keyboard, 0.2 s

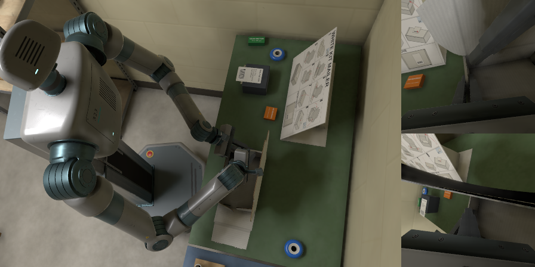R -24 1367 420, 28 79 54, -14 59 -79, 0. L -31 1437 451, 72 68 -18, -27 4 -96, 9. Camera 1483, -16 92 35, 99 17 0

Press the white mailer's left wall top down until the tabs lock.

R> d1 f14 w4 L> x2
